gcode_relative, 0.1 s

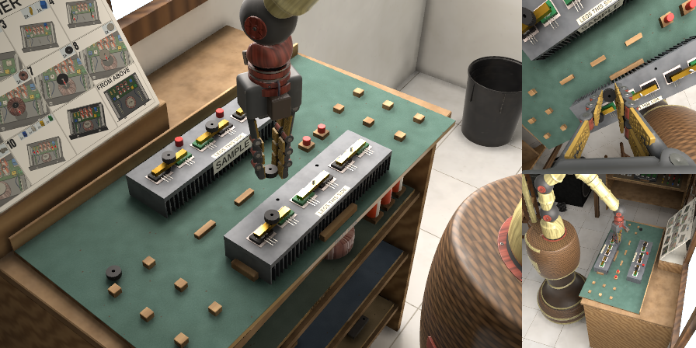R 368 -330 133, 0 0 -100, -99 -11 0, 23. Base. Camera 616 502 890, -20 -72 -67, -96 28 -2

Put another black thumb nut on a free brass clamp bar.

G91 G1 X-16.5 Y2.8 Z-1.0 A0.2 B-0.3 C3.2 S0.4
